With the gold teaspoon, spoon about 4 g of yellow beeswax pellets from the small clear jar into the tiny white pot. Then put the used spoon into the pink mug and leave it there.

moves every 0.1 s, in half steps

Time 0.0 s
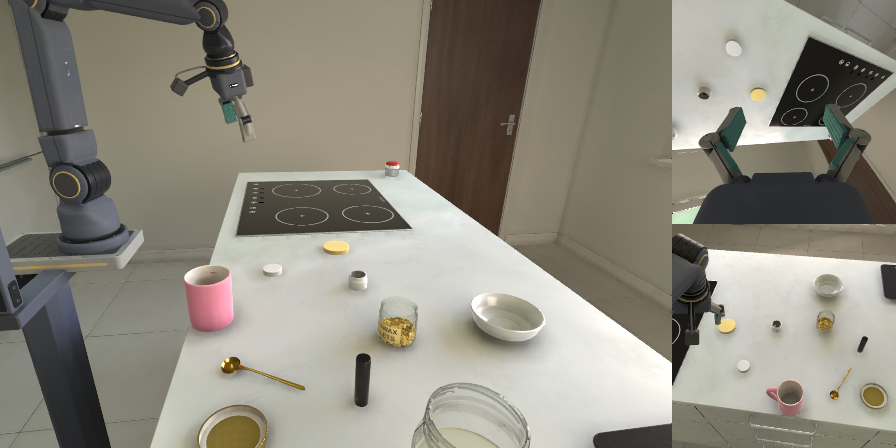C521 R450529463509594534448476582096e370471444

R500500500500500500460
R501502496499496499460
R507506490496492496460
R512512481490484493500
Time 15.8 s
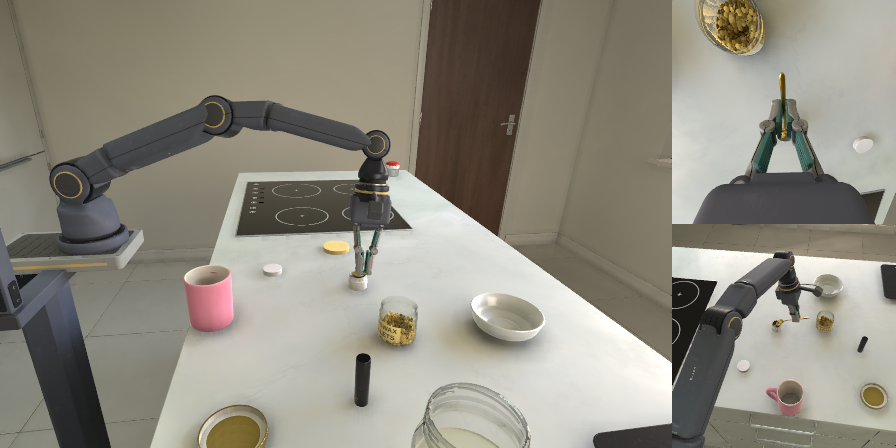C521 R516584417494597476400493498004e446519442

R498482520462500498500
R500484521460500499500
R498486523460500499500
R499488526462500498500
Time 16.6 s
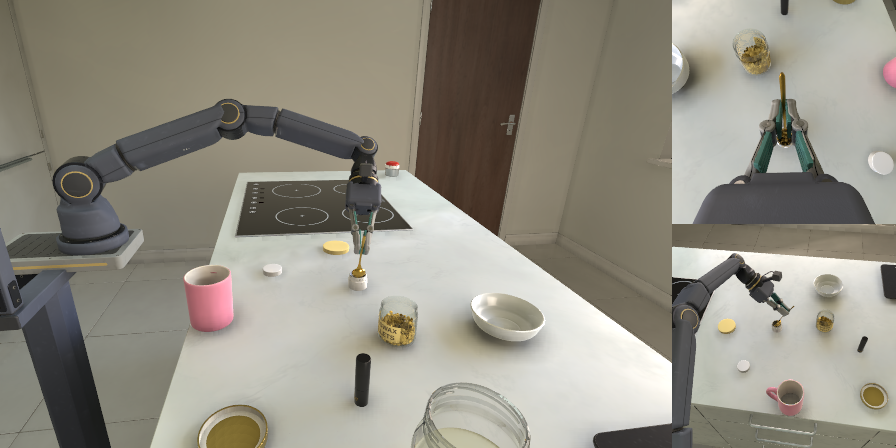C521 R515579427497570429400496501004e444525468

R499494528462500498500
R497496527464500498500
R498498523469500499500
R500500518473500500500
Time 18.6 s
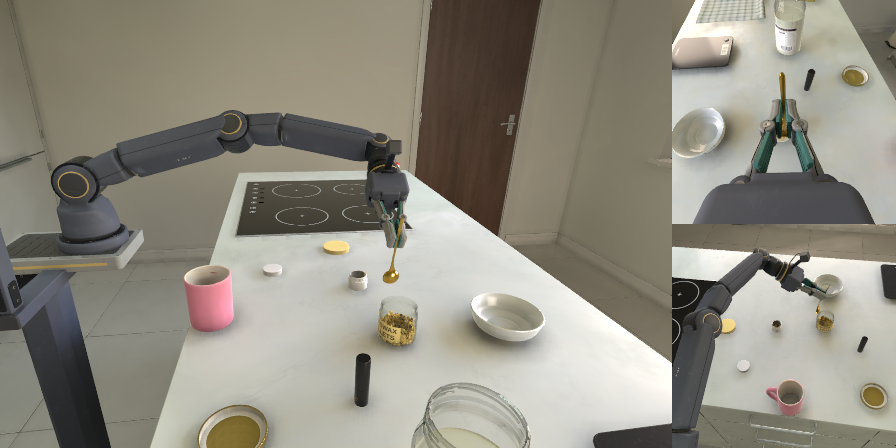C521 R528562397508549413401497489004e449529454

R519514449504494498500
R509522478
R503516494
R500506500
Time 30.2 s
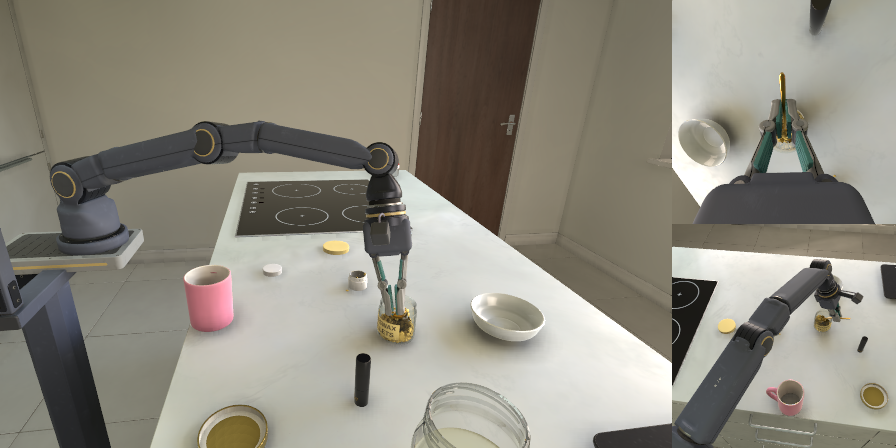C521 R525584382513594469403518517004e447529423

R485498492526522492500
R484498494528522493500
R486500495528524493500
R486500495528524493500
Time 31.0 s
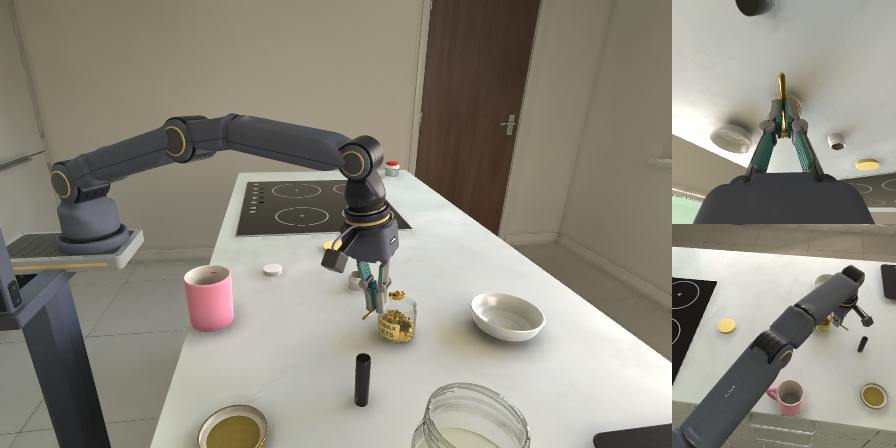C521 R518581382516599505415511552004e442524411

R484494566513480509500
R488500576509470511500
R494506570503466511500
R499508558499464510500
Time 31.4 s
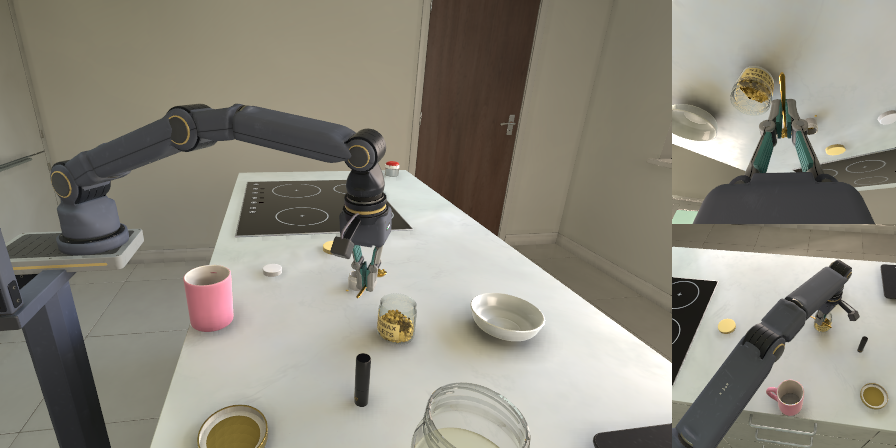C521 R516581397506599514406501535004e442522416

R501510552498464509500
R501512552498464509500
R501512552499466507500
R501510550499470507500
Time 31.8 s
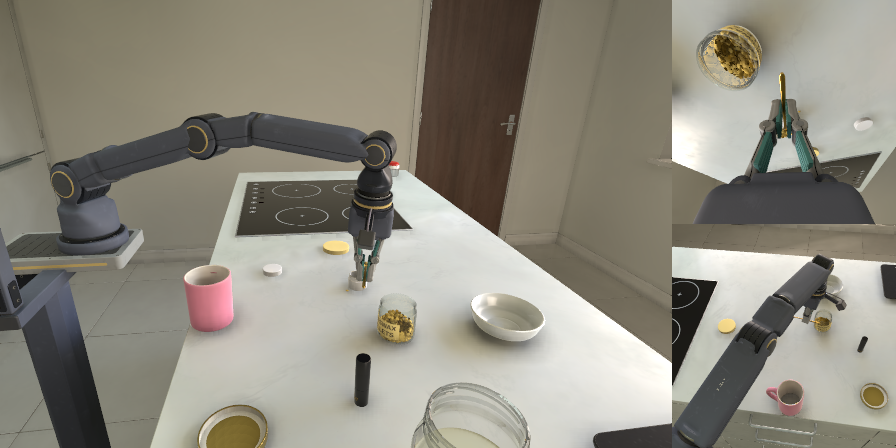C521 R516583409496599513400495508004e446526422

R502508537499476507500
R501506523499484504500
R501504511
hold
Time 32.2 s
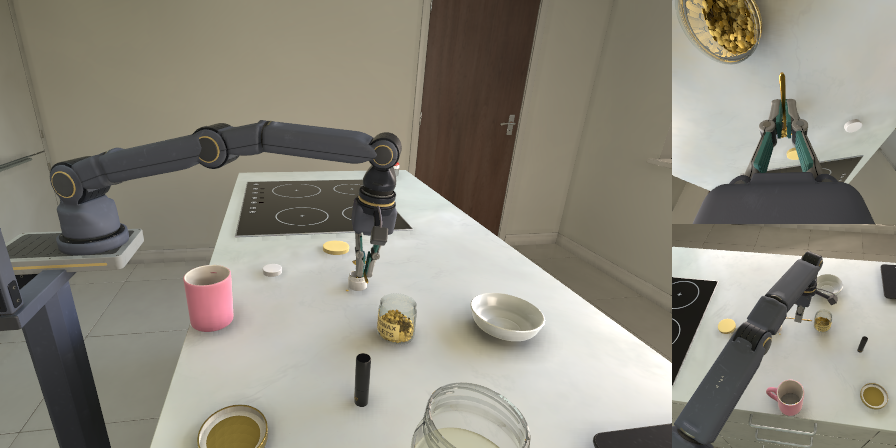C521 R516584415492599511400492496004e448530425

R500500500
hold
hold
hold
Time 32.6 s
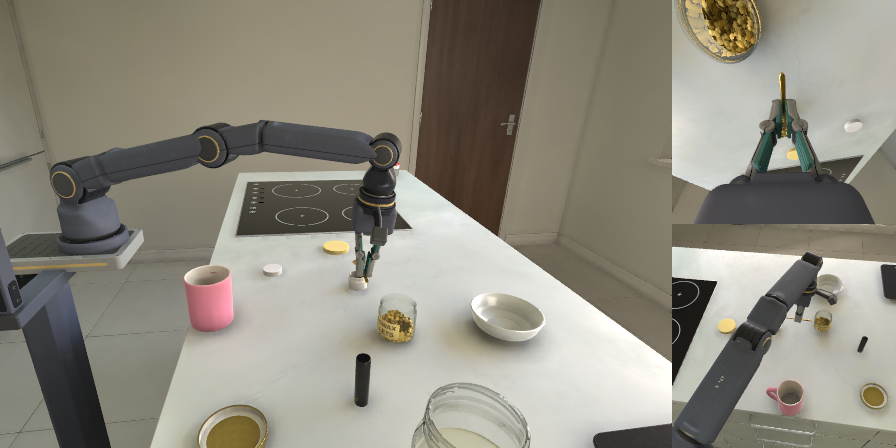C521 R516584415492599511400492496004e448530425

R500502500494500500500
R500502503487500499500
R499504504480500498500
R499506504473498497500
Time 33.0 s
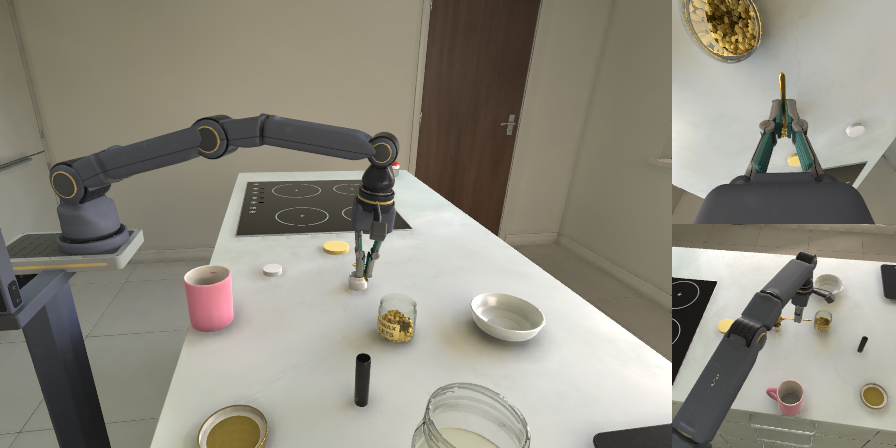C521 R516585415492600505400492496004e448526428

R499502507467498497500
R499494513463500499500
R499488516462500498500e494476551
R498484517462500498500
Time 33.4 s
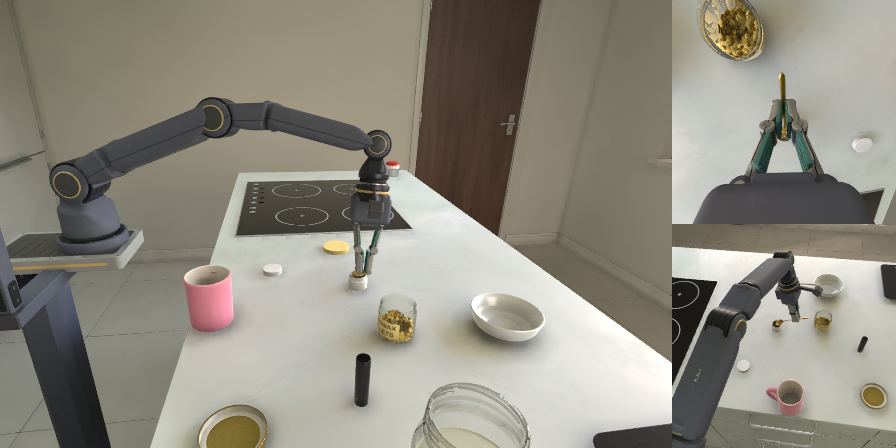C521 R516585417493598480400492498004e446519439

R500482518462500498500
R500484521462500498500
R497486524462500498500
R499488526462500498500
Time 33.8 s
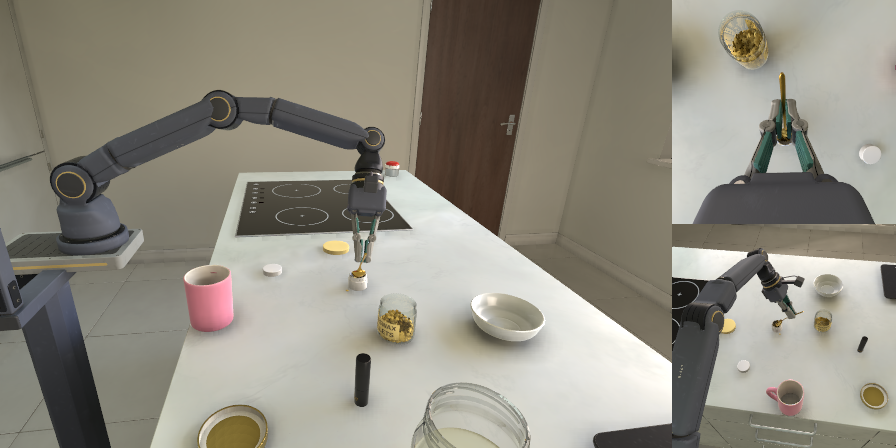C521 R516581422495586449400494500004e445518452

R499490526462500498500
R497490527462500498500
R499490528462500498500
R500492527462500498500
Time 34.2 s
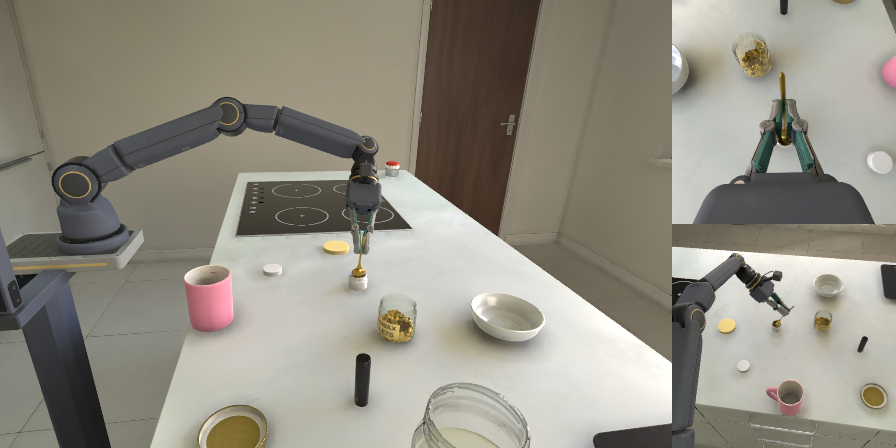C521 R515578428496568427400496501004e445523464

R499496526462500498500
R499498526464500498500
R499498526469500499500
R498498520473500500500
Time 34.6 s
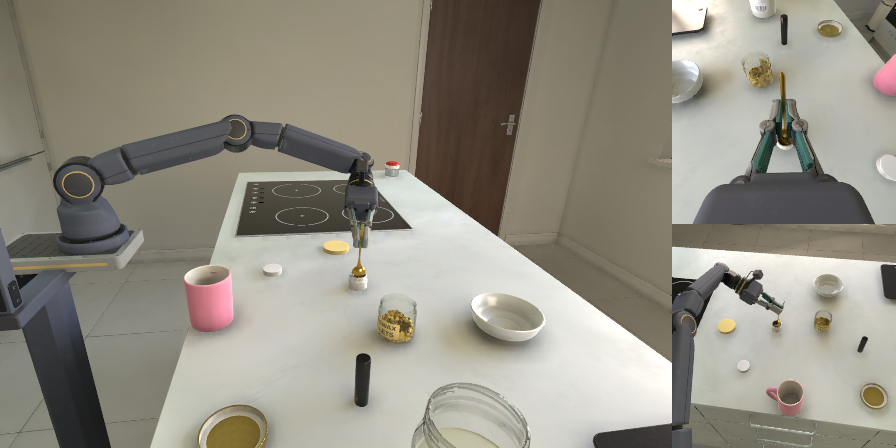C521 R515578434497546411400498502004e445533473

R499500513480500498500
R500502508487500499500
hold
R499500501
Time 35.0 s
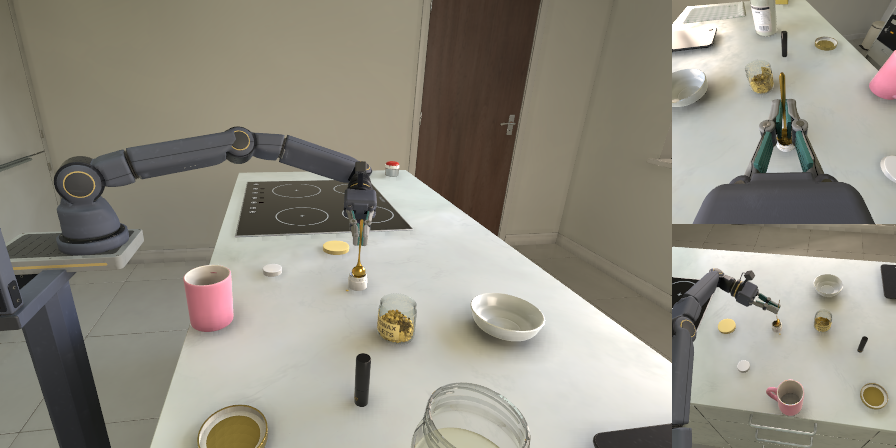C521 R515578436497536407400499502004e446539475

R500500500500500500500
R500500500
hold
hold
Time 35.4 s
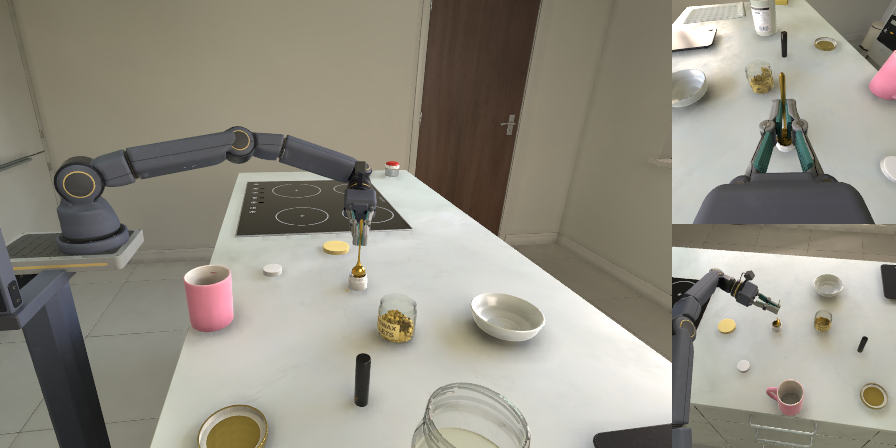C521 R515578436497536407400499502004e445539475

hold
hold
R500480497506500500500
R500460494511500499500
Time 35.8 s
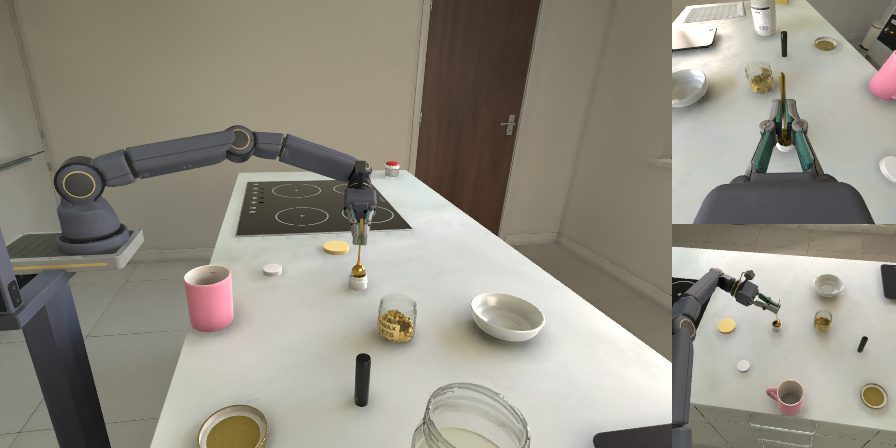C521 R515576436497537407400499502004e445537475

R494458492521498497500
R487466491528498493500
R481476491533498490500
R480482490536496490500
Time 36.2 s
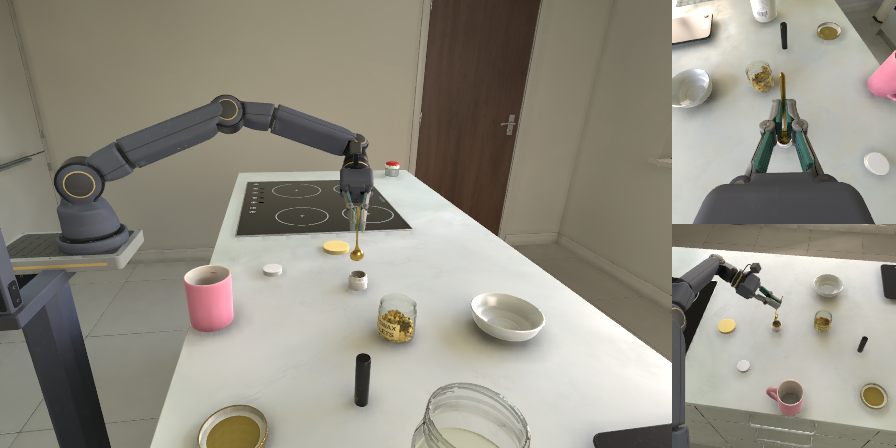C521 R513569434501555416400503501004e440519473

R477484490538496488500
R475482489538496488500
R474482487536496490500
R472484486536498490500
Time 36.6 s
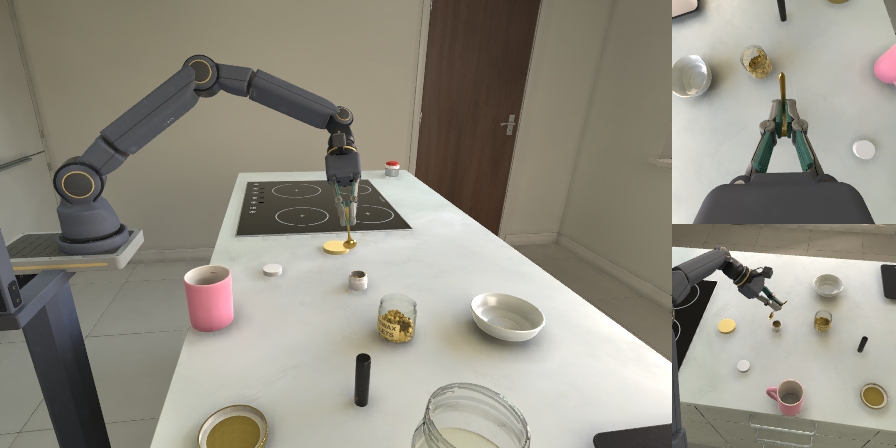C521 R507565431510575435401512499004e430500465

R468484485535498488500
R462482482535498488500
R455482478535498488500
R448480472535498488500
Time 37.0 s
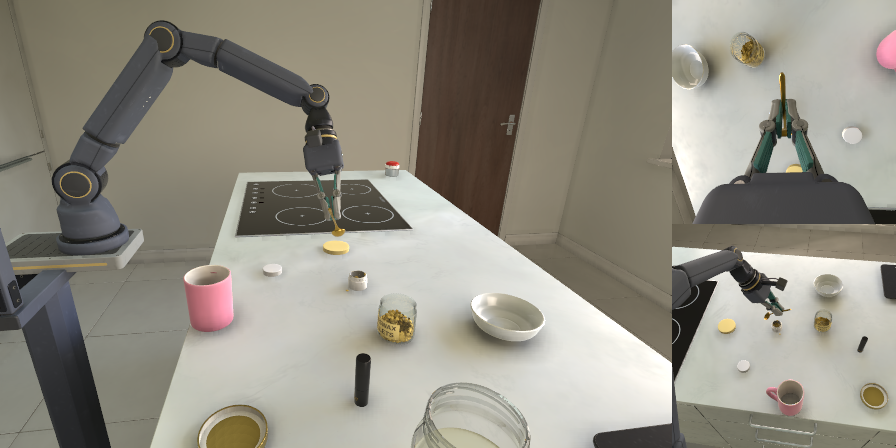C521 R499561427518588457402521502004e418486455

R433478467533498490500
R420478458529500491500
R411480452517504496500
R407484448503508503500
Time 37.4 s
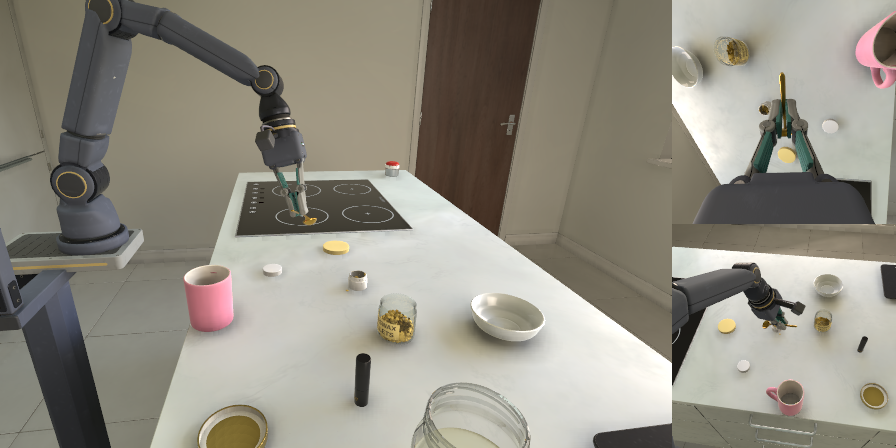C521 R482557419525594476404528507004e399476445

R407490448488510511500
R411494449477512517500
R423498455471512520500
R436500461468512520500
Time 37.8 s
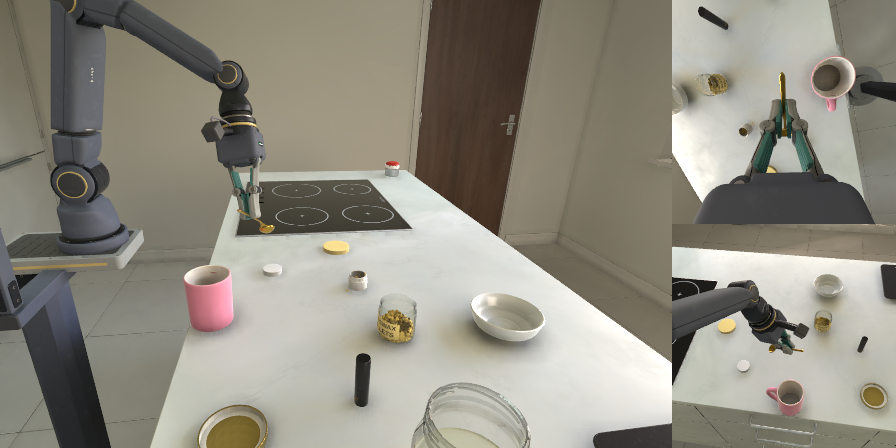C521 R463555408514591462403520511004e388473443

R446500467467512522500
R455502473467512522500
R460504475467510522500
R466504478469510523500
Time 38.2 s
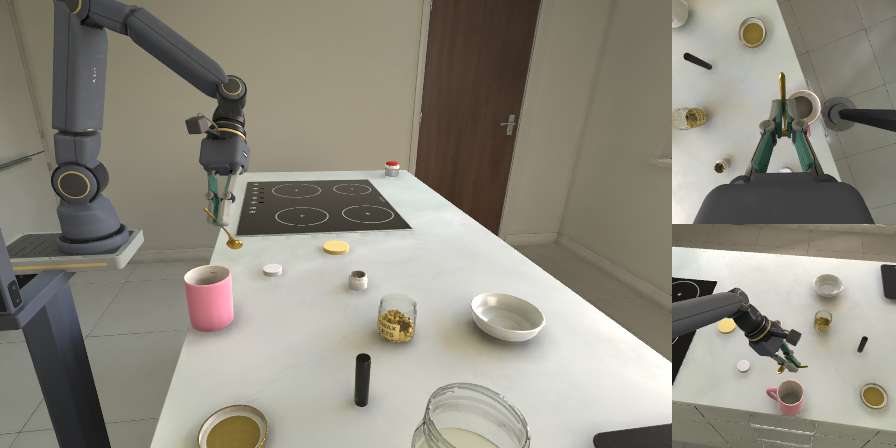C521 R453556403499583444402509516004e390473445

R471506482470510521500
R475508486474510517500
R482506490481506512500
R490504493488504511500
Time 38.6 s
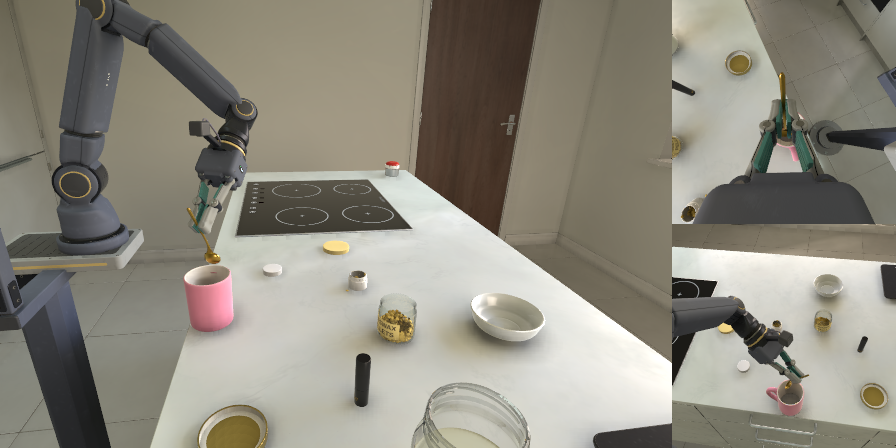C521 R447557399483567428402498522004e397475448

R494502497
hold
hold
hold
hold
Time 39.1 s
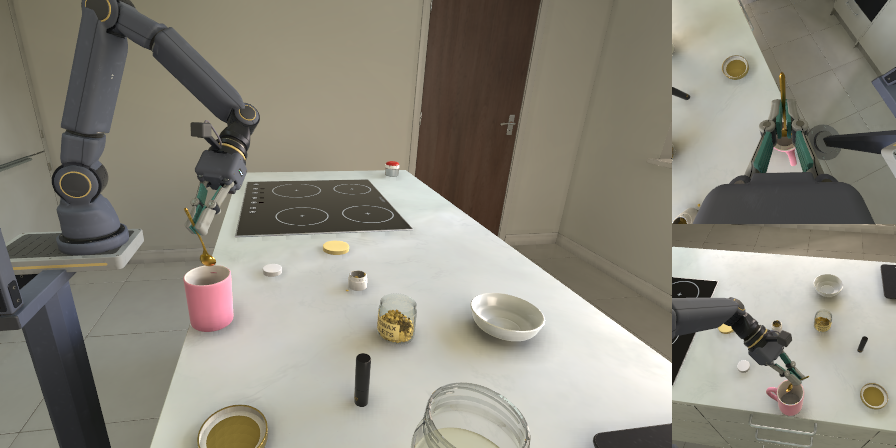C521 R446558398480565426403496523004e398476449

R500520503
R502542504e527510500
R500560506
R500568506503500500500
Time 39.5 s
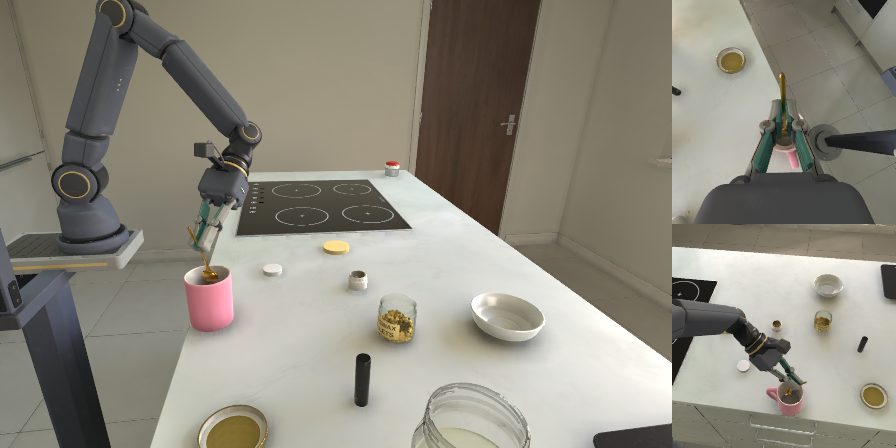C521 R446568399480564426403496523004e404478449

R502566507504498498500
R502558507
R500544506504500498500
R500532503504500498500
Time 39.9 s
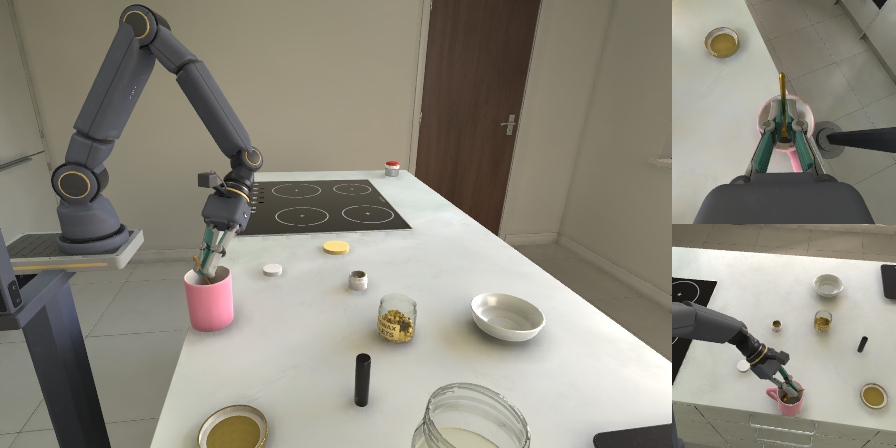C521 R446578400481566428403496523004e412482451

R499524501504500498500
R500520500506500500500
R501512501
hold
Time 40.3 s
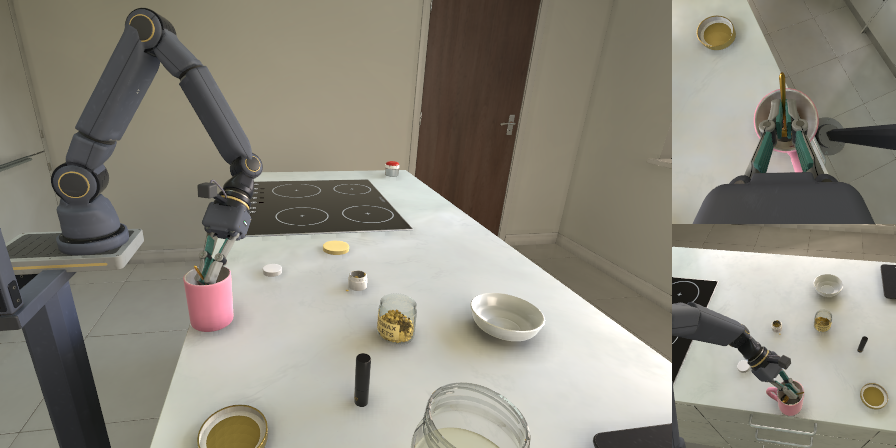C521 R446583401481569430403496523004e415484451

hold
hold
R500500500500500500510
R500500500500500500508
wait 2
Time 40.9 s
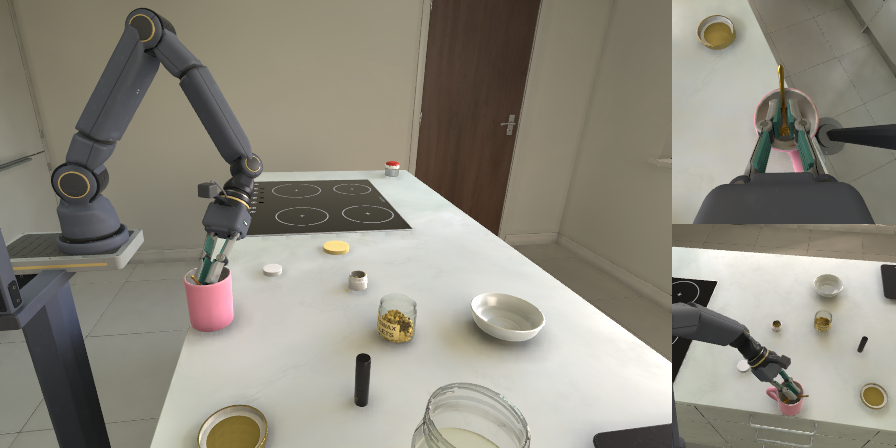C521 R446583401481569430403496523009e415484451

hold
hold
R500492503
R503480511
